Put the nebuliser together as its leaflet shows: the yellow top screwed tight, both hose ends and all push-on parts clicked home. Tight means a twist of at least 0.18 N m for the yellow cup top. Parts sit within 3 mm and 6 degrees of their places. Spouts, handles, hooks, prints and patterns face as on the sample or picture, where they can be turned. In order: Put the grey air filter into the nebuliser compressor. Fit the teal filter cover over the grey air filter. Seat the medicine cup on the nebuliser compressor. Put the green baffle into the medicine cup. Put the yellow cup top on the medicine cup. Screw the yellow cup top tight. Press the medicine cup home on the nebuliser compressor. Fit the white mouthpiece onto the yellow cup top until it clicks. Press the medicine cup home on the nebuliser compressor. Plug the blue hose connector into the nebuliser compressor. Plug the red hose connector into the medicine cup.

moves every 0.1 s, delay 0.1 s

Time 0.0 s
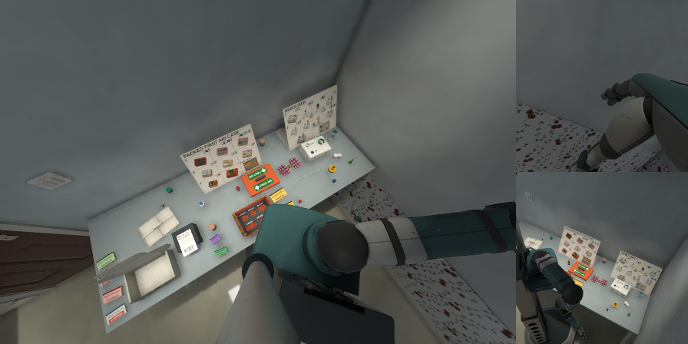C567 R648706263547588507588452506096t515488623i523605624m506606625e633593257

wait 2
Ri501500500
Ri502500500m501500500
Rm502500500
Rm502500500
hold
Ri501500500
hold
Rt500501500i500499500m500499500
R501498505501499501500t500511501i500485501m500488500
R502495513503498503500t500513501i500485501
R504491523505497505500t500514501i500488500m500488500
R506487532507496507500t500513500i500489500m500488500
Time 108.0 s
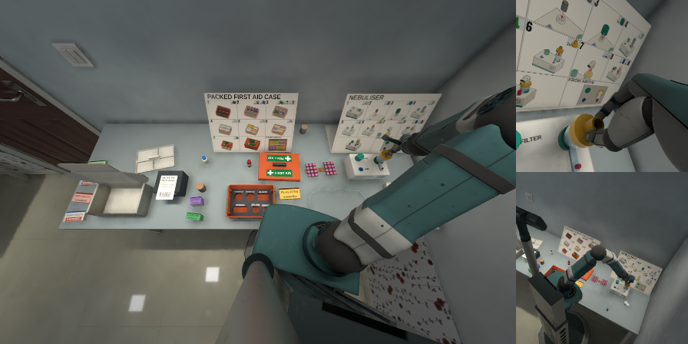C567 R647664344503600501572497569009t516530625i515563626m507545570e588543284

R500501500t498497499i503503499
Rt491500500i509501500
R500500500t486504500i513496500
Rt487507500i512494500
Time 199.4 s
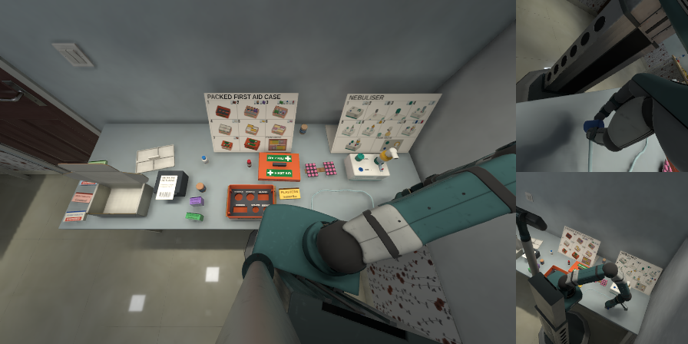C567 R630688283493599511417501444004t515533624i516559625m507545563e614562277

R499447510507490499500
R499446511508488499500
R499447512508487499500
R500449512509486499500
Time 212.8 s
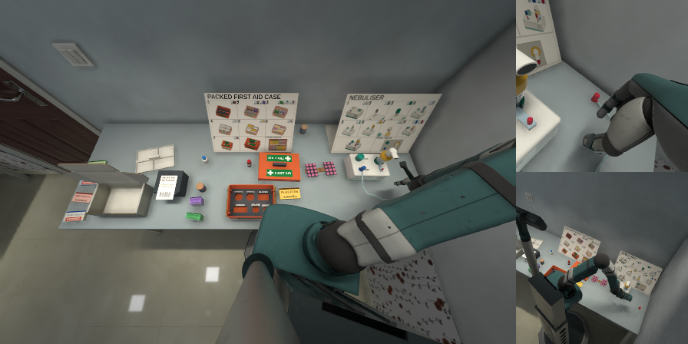C567 R660676312499596528599497513018t516524625i515570626m506543574e599545274

R549519504509514501500
R546517504509512501500
R541515504508511500500
R531512503506508500500
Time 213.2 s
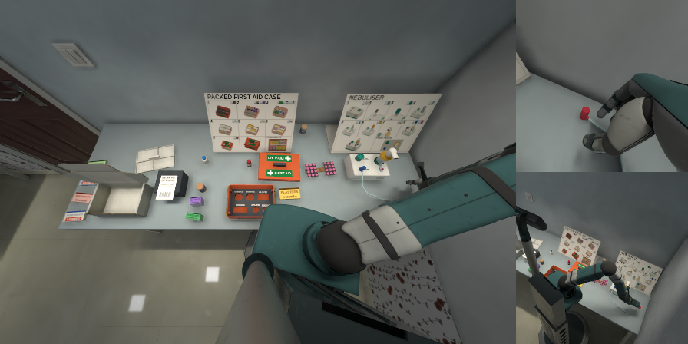C567 R680684315503591540600499493018t516524625i515570626m506543574e611558276

R521508501504505500500
R511503500502503499500
hold
hold
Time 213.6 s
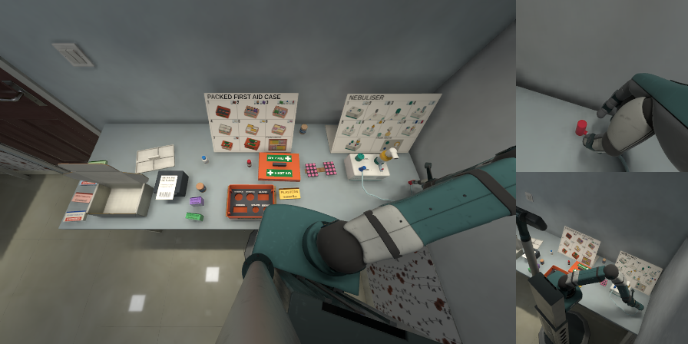C567 R688687316506589545599500486018t516524625i515570626m506543574e616564276

R500500499500500500500
R500501500t499502500i500497500
R503505502i500498500
R506510505501500500500
R509517507
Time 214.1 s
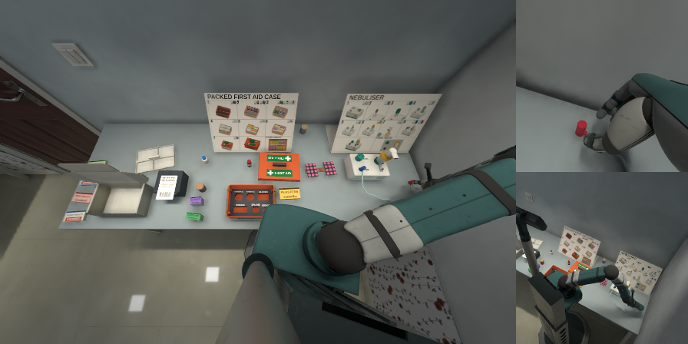C567 R689688316506589545599500486015t515525624i515568626m506543574e617565277

R510520508501500500500
R508519508
R504516507
R502512506
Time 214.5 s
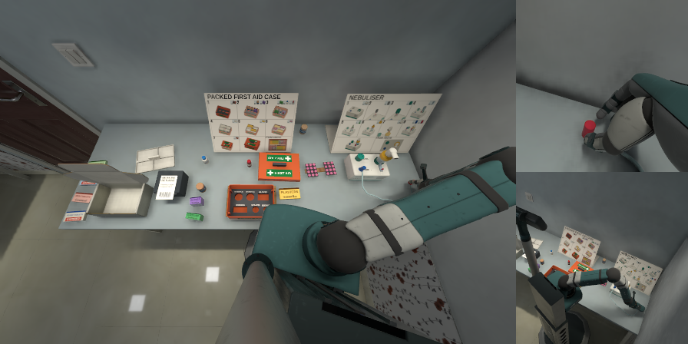C567 R693696320506589546599500486015t515526624i515568626m506543574e621573279

R501509505
R500504503500499499500
hold
R500500500500500500500
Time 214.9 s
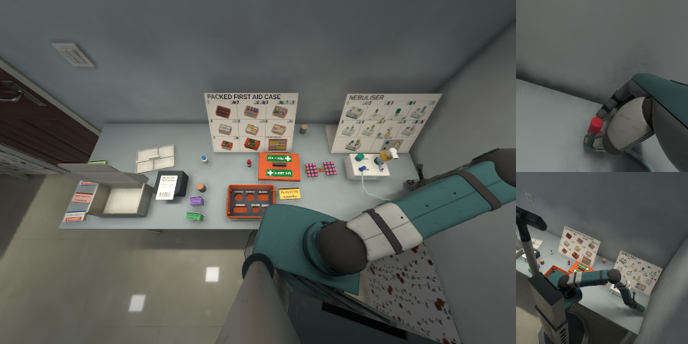C567 R693699322506588546599500487015t515526624i515568626m506543574e622577281

hold
Rt500505500i500493500
hold
R501500500t500505500i500493500
Rt500505500i501493500
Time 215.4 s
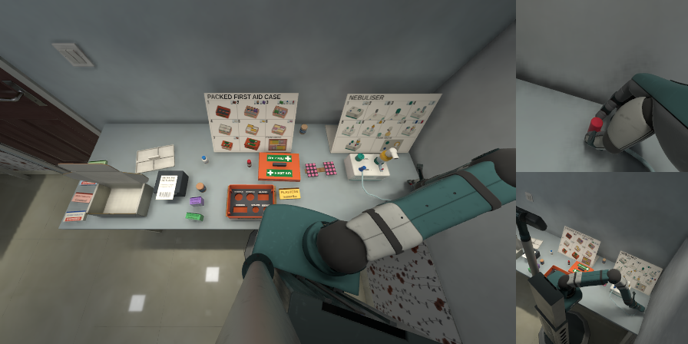C567 R693699322506588546599500487009t515529625i515564626m506543574e622577281

Rt500505500i501493500
Rt500506498i501492497
Rt502518493i503482492m500500497
Rt503529487i505473486
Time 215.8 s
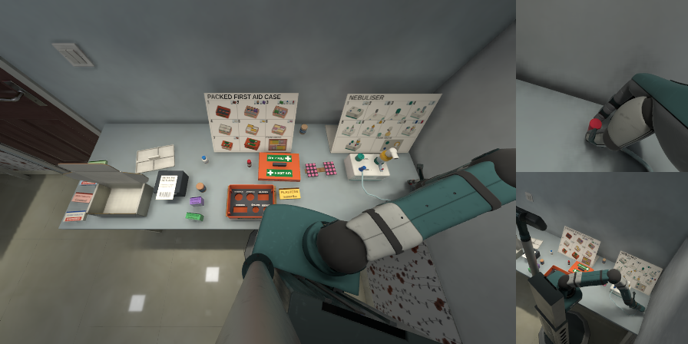C567 R693699322506588546599500487006t515531625i516559627m506544574e622577281

R499499500t504531487i506472486m500500497
R499492500t504531487i506471486m500500497
R498482500m500500497
R496471500m500500497
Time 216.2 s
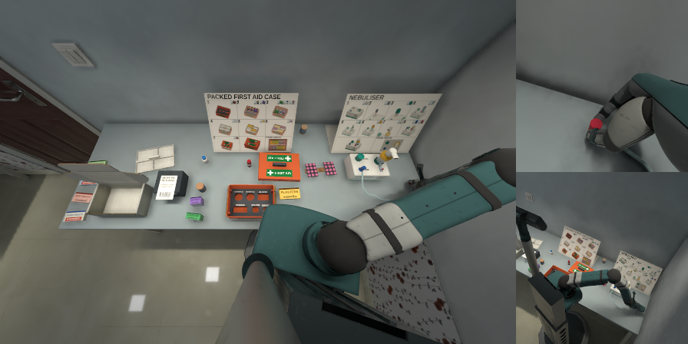C567 R693698322506588546599500487004t515532624i516558625m506544570e622576280

R493463500
R487460501500499500500m500500497
R480461503499497500500
R469470505499496499500m500500497
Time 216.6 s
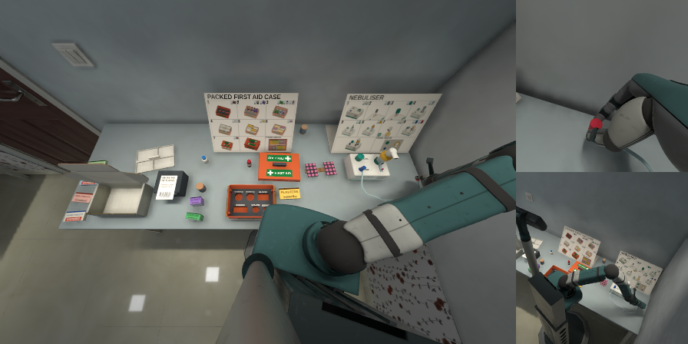C567 R690683322506588547599500487004t515532624i516558625m506544567e615564278

R461480506499495499500
R456488508499494499500m500501497
R454492508499493499500
R453494508499492499500
